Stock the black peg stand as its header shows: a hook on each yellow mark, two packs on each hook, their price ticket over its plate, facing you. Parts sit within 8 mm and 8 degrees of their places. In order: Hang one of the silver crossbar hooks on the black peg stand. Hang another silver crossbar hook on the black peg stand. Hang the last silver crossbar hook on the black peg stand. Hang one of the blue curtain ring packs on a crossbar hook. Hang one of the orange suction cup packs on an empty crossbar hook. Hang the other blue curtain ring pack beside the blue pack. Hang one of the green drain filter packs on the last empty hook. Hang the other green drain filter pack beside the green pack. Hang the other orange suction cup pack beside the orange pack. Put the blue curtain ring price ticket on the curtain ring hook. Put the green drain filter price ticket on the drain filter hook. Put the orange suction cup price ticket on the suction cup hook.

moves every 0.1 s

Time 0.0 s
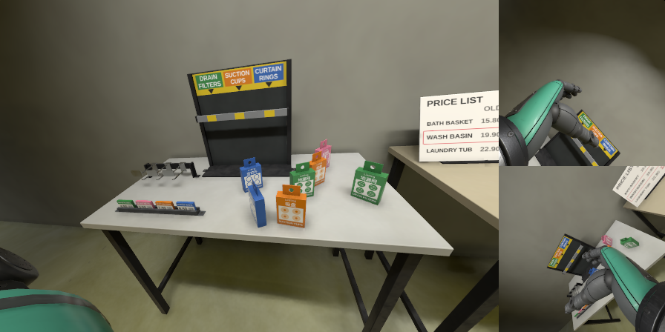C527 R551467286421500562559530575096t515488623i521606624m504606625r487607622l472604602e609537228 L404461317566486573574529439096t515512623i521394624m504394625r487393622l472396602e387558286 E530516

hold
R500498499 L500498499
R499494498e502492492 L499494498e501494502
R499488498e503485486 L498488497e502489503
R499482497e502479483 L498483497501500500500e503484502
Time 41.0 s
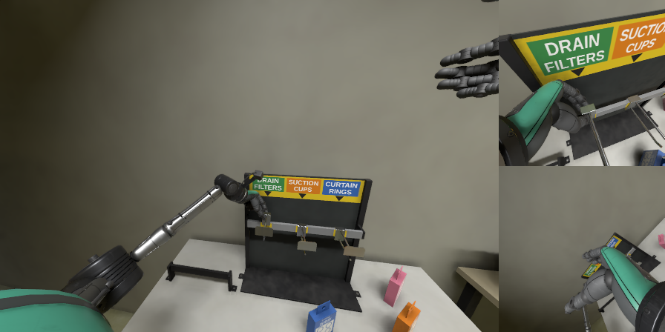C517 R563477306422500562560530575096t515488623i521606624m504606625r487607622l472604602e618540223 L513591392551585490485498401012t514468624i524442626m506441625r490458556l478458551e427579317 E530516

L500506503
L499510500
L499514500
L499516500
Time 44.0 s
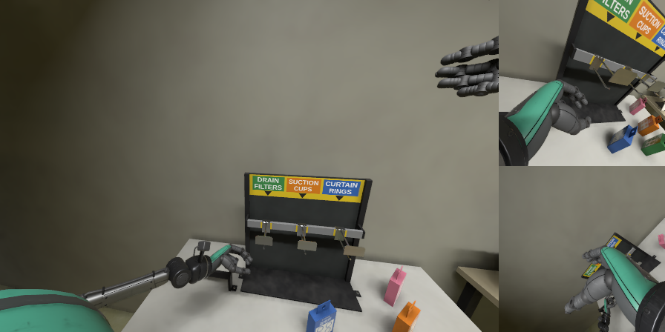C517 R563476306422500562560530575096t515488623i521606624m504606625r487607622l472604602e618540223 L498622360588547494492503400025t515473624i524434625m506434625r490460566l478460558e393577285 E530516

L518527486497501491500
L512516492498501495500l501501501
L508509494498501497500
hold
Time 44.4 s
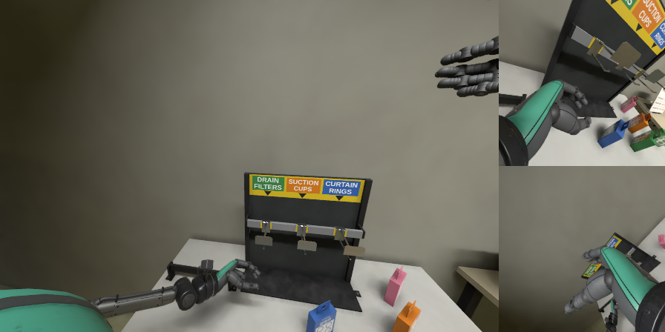C517 R563476306422500562560530575096t515488623i521606624m504606625r487607622l472604602e618540223 L504629356592539491490501400025t515473624i524434625m506434625r490460566l479461560e396577291 E530516

hold
hold
hold
hold
B500495503
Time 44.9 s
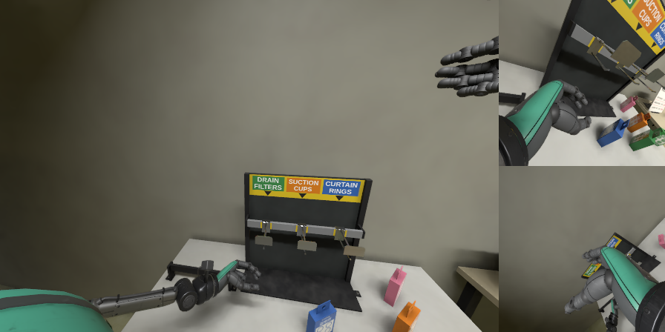C517 R563476306422500562560530575096t515488623i521606624m504606625r487607622l472604602e618540223 L504630356592538491490500400025t515473624i524434625m506434625r490460566l479461560e396577291 E530516

L500500500 B501488507
B502478513
B502470518
B503461522
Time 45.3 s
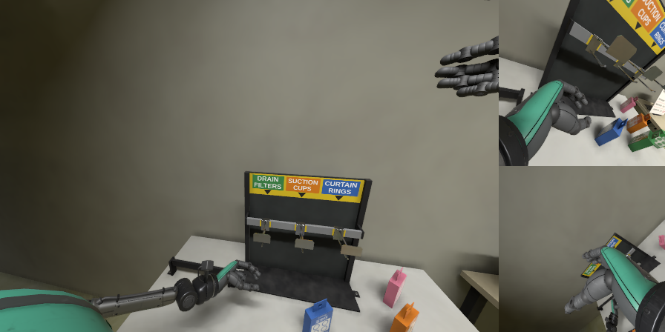C517 R563476306422500562560530574096t515488623i521606624m504606625r487607622l472604602e617540222 L504630356592538491490500400025t515473624i524434625m506434625r490460566l479461560e396577292 E530516

B503455526
B504449530
B504445533
B505441535
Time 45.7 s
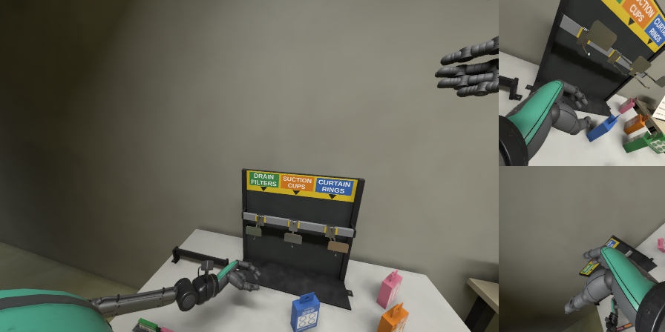C517 R563476306422500562560530575096t515488623i521606624m504606625r487607622l472604602e616540223 L504630356592538491490500400025t515473624i524434625m506434625r490460566l479461560e395577294 E530516

B506438536
B506437537
B506437537
B505439536
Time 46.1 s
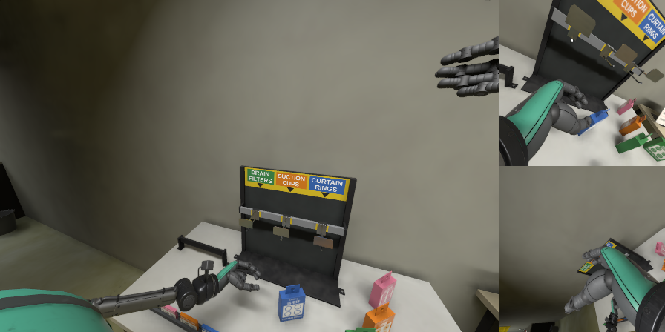C517 R563476306422500562560530575096t515488623i521606624m504606625r487607622l472604602e615540223 L504630356592538491490500400025t515473624i524434625m506434625r490460566l479461560e394577294 E530516

B505441534
B504446532
B504451529
B503458525
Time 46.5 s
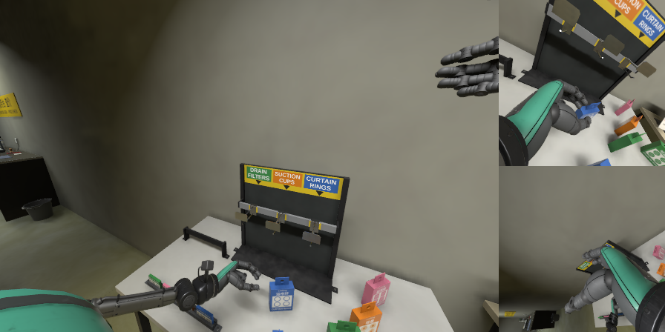C517 R563476306422500562560530575096t515488623i521606624m504606625r487607622l472604602e615540223 L504630356592538491490500400025t515473624i524434625m506434625r490460566l479461560e394577294 E530516

B503464520
B502473516
B501481511
B500490506
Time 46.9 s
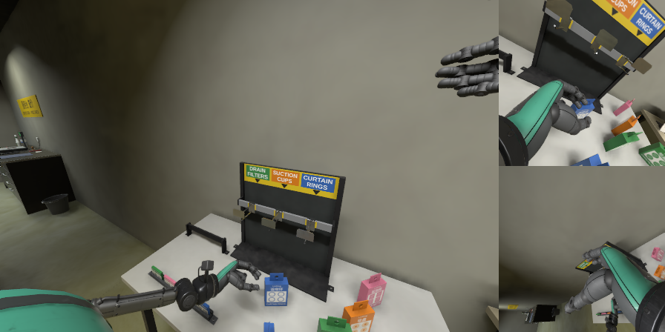C517 R563476306422500562560530575096t515488623i521606624m504606625r487607622l472604602e616540223 L504630356592539491490500400025t515473624i524434625m506434625r490460566l479461560e395577292 E530516

hold
hold
hold
hold
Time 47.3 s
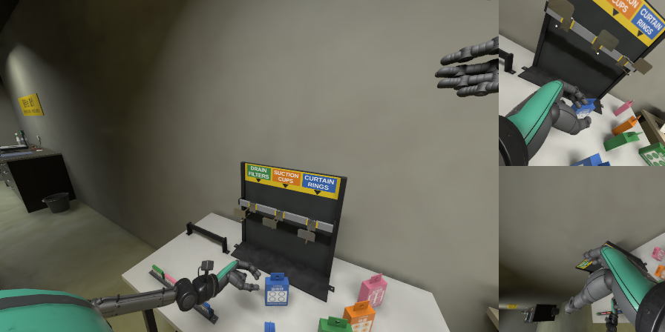C517 R563476306422500562560530575096t515488623i521606624m504606625r487607622l472604602e619540223 L504630356592538491490500400025t515473624i524434625m506434625r490460566l479461560e397577291 E530516

hold
hold
hold
hold
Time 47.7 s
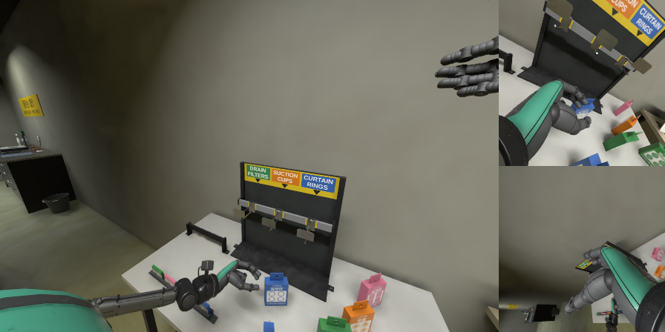C517 R563476306422500562560530575096t515488623i521606624m504606625r487607622l472604602e618540223 L504630356592538491490500400025t515473624i524434625m506434625r490460566l479461560e396577291 E530516

hold
hold
E497503
E480522
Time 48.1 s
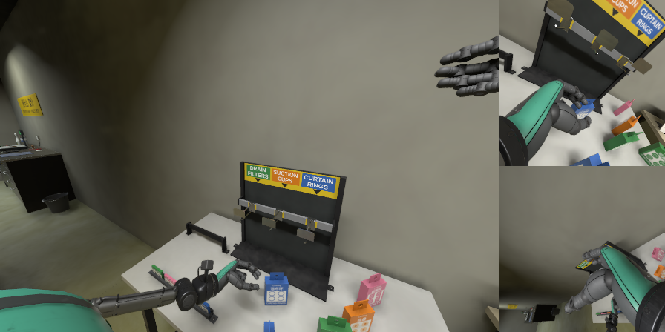C517 R563476307422500562559530575096t515488623i521606624m504606625r487607622l472604602e618540223 L503630356592538491491500400025t515473624i524434625m506434625r490460566l479461560e396577291 E530516

E453552
E426582
E412597
E419589
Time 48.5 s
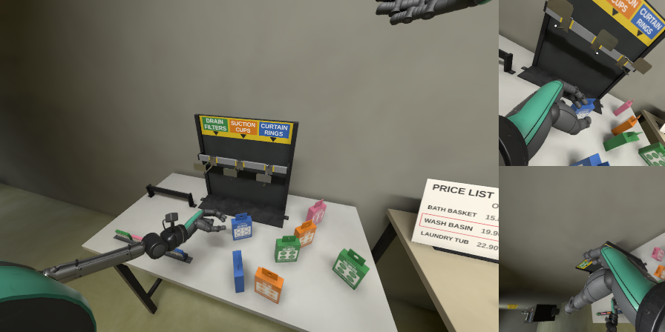C535 R539469322408500538537530588096t515488623i521606624m504606625r487607622l472604602e615533257 L468623354591538517518500402025t515473624i524434625m506434625r490460566l479461560e382570261 E514534

E444561
hold
hold
hold
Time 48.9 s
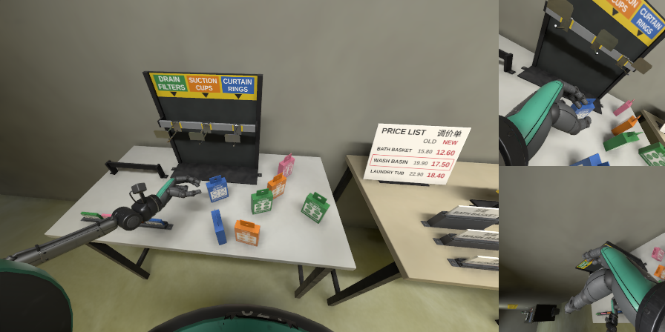C544 R525466328403500525523530593096t515488623i521606624m504606625r487607622l472604602e609530275 L450620349587538530532500405025t515473624i524434625m506434625r490460566l479461560e379567246 E506543

hold
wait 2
L501501500500500497500t500503500i500497500m501497500
L501502499499500494500t500508500i500491500m501491500
L500504497499500489500t500514500i500486500m500486500
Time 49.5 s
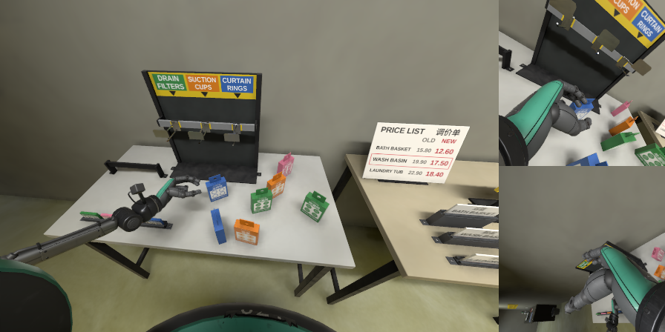C544 R525466329403500524523530593096t515488623i521606624m504606625r487607622l472604602e609530275 L450620349589534530532498405034t515478624i524429625m507428625r490460566l479461560e378565247 E506543

L500507493498500485500t500517500i500483500m500483500
L499510484498500482500t500518500i500482500m500482500
L498514473498500482500t500519500i500483500m500482500
L497518461499499486500t500516500i500485500m500482500
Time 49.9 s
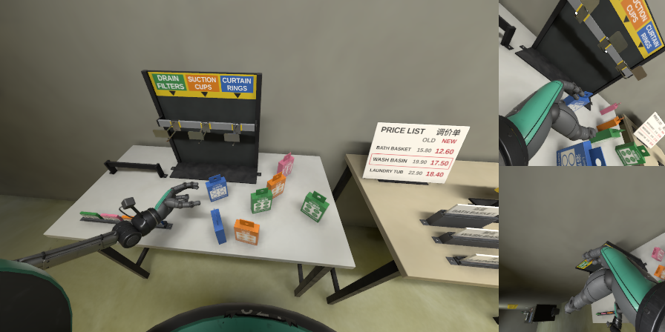C544 R525466329403500524523530593096t515488623i521606624m504606625r487607622l472604602e609530275 L450624341595513529531488406079t515500625i524407626m506406625r490460566l479461560e378564249 E506543

L496522453t500515498i500486499m500485500
L498525452500500503500t500510498
L501527457501500511500i500495499
L505526468502500516500
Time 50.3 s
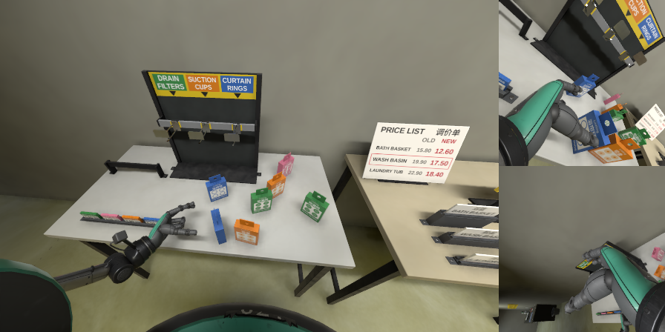C544 R525466329403500524523530593096t515488623i521606624m504606625r487607622l472604602e609530275 L450634323594518530532491406096t515512623i524395625m507394625r490460566l479461560e377564244 E506543

L508523479502500518500
L509518489501501516500
L508513495501501512500
L505509498501500508500
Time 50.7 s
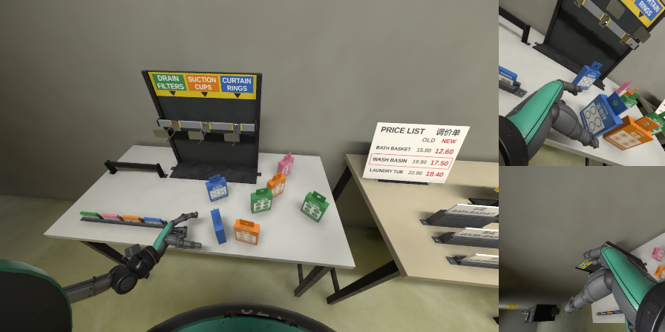C544 R525466329403500524523530593096t515488623i521606624m504606625r487607622l472604602e609530275 L452642319588536530533499406096t515513623i524395624m507394625r490460566l479461560e378566240 E506543

L502505499501500505500
L501502500500500502500
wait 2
L500499500
hold
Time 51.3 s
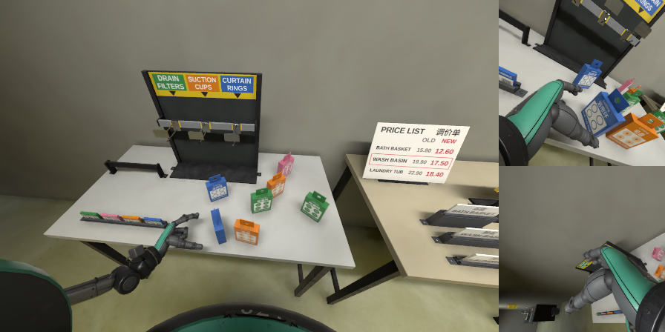C544 R525466329403500524523530593096t515488623i521606624m504606625r487607622l472604602e609530275 L453643319587538531533500406096t515513623i524395624m507394625r490460566l479461560e379567239 E506543

hold
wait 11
L507502502
L514504505e506512501
L522506508
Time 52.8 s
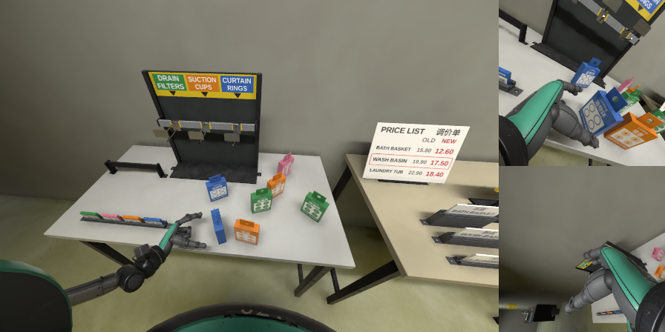C544 R525466329403500524523530593096t515488623i521606624m504606625r487607622l472604602e609530275 L457644320587538530533500406096t515513623i524395624m507394625r490460566l479461560e380569239 E506543

L526507509500500501500
L526509508
L522508508
L515506505
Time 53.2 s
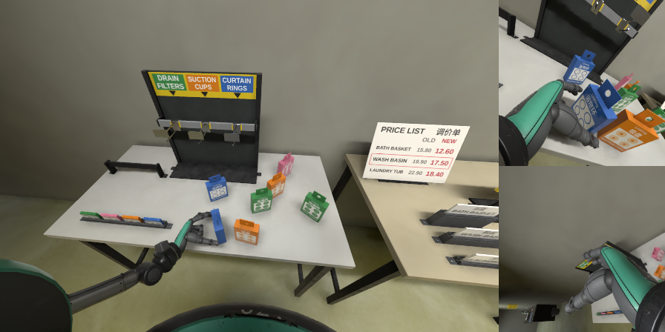C544 R525466329403500524523530593096t515488623i521606624m504606625r487607622l472604602e609530275 L466647323587539530533500406096t515513623i524395624m507394625r490460566l479461560e386579238 E506543

L509504503
hold
hold
L500500500
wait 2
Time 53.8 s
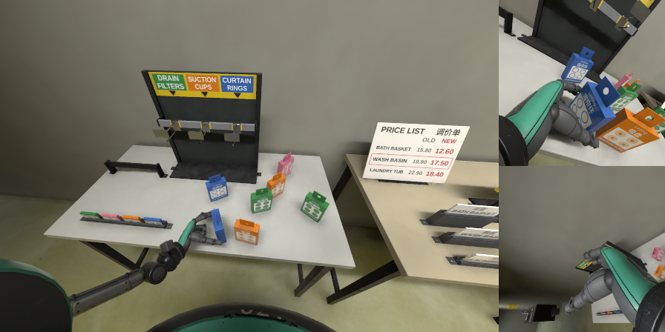C544 R525466329403500524523530593096t515488623i521606624m504606625r487607622l472604602e609530275 L468648324587539530533500406096t515513623i524395624m507394625r490460566l479461560e388581238 E506543

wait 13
Lt500492502i500503501m500503500
Lt500490502i500505501m500505500
Lm500505500
Lt500494500i500505500m500505500
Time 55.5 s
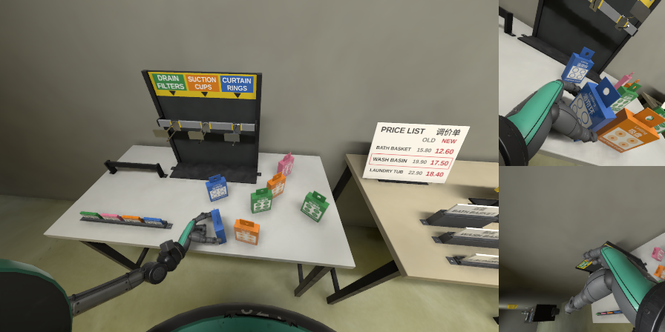C544 R525466329403500524523530593096t515488623i521606624m504606625r487607622l472604602e609530275 L468648324587539530533500406089t515503625i524400626m506399625r490460566l479461560e388581238 E506543

Lt500496500i500504500m500505500
Lt500497500i500504500m500505500
Lt500501500m500505500
Lt500501500i500499500m500505500
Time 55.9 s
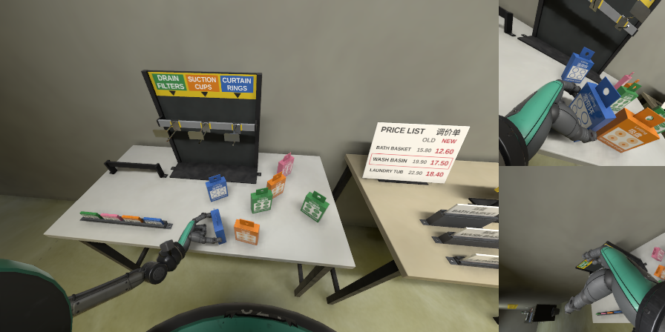C544 R525466329403500524523530593096t515488623i521606624m504606625r487607622l472604602e609530275 L468648324587539530533500406084t515503624i524404625m506404625r490460566l479461560e388581238 E506543

Lt500498500i500501500m500501500
Lt500492501i500502500m500501500r500500498l500500499
Lt500487501i500505501m500502500r500500497l500500497
Lt500490501m500504500l501500497
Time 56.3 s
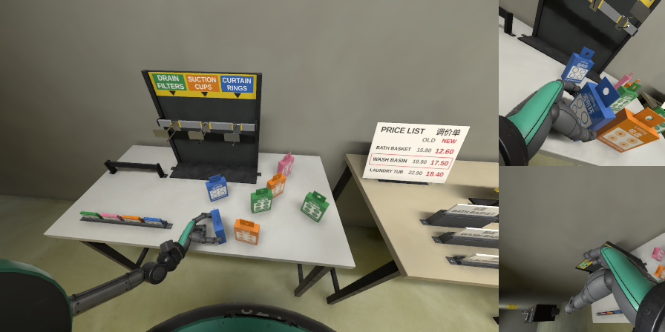C544 R525466329403500524523530593096t515488623i521606624m504606625r487607622l472604602e609530275 L468648324587539530533500406081t515500625i524404626m506404625r490460564l479461558e388581238 E506543

Li500505501m500505501r500500497
Lm500506500r500500497l501499497
Lm500505500
Lr500500497
Lr500500497l500500498
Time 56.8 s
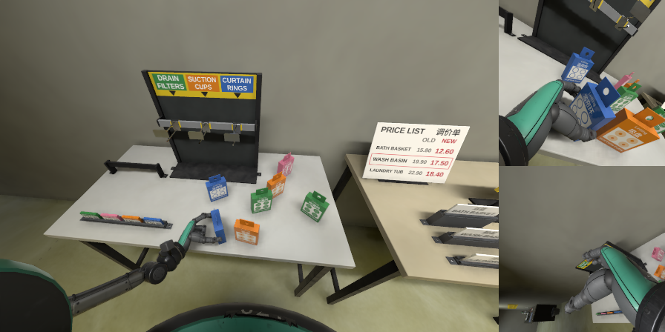C544 R525466329403500524523530593096t515488623i521606624m504606625r487607622l472604602e609530275 L468648324587539530533500406080t515499625i524405626m506405625r490460560l479460554e388581238 E506543

hold
L500495500r500499497l500500498
L500488500
L500479504501497499500
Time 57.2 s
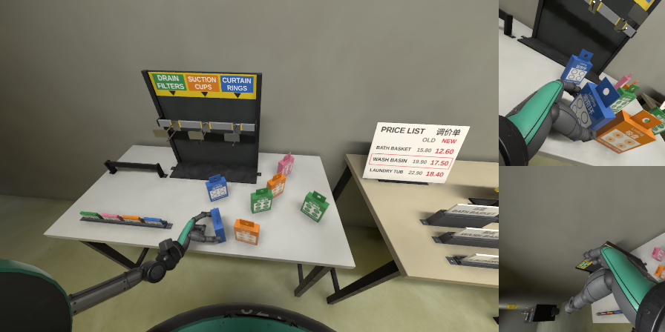C544 R525466329403500524523530593096t515488623i521606624m504606625r487607622l472604602e609530275 L468645324587539531533500406080t515499625i524405626m506405625r491459557l479460552e387580237 E506543

L501471509501491499500r499499499l500499499e502501485
L503466515501485500500e506506485
L505465519500482500500e507508494
L509466522500481500500t501492500r500499499l500499499
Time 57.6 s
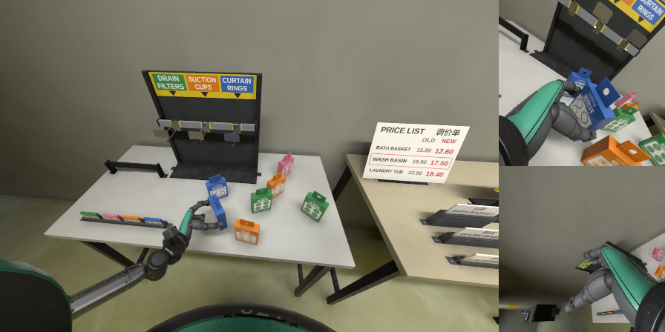C544 R525466329403500524523530593096t515488623i521606624m504606625r487607622l472604602e609530276 L469632331579537548552501414080t515499625i524405626m506405625r490459557l479459551e388581233 E506543

L514467524500481500500
L520469526499481500500
L525470528499481500500
L527473530500481500500
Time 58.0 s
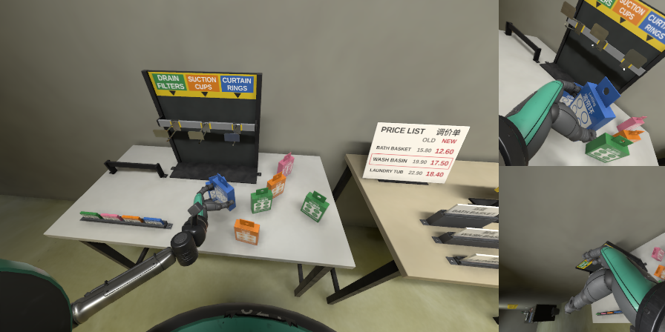C544 R525466329403500524523530593096t515488623i521606624m504606625r487607622l472604602e609530275 L476619343564538567572500431080t515500624i524405626m506405625r490458556l478458551e398591238 E506543

L528478531501481500500
L524485532500481500500
L519490532500481500500
L512494531500480500500
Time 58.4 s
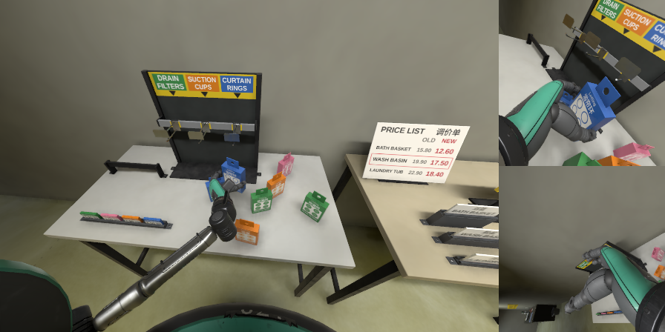C544 R525466329403500524523530593096t515488623i521606624m504606625r487607622l472604602e609530275 L484614356544537582588500453080t515500624i524405626m506405625r490458556l478458551e420603247 E506543

L505496529501480500500
L500498527501481500500e539501527
L496499526500482500500e529495532
L494499523500483500500e523493530
